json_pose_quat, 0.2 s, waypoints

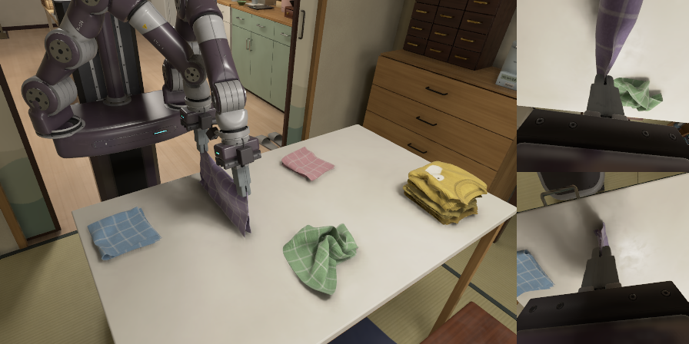R 315 138 916, 0 3 -100, 0 100 3, 2. L 550 136 917, 26 3 -96, -1 100 3, 2. Base. Camera 1127 -213 1420, -69 47 -56, 54 84 4
{"right": {"position": [0.315, 0.138, 0.916], "rotation": [0.002, 0.001, -1.000, -0.013], "gripper": 0.002}, "left": {"position": [0.550, 0.136, 0.917], "rotation": [0.133, -0.002, 0.991, 0.015], "gripper": 0.002}, "base": [0.000, 0.000, 0.000]}

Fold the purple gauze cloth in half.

{"right": {"position": [0.315, 0.123, 0.909], "rotation": [0.004, 0.001, -1.000, 0.004], "gripper": 0.000}, "left": {"position": [0.551, 0.121, 0.909], "rotation": [0.127, -0.006, 0.992, 0.001], "gripper": 0.000}}
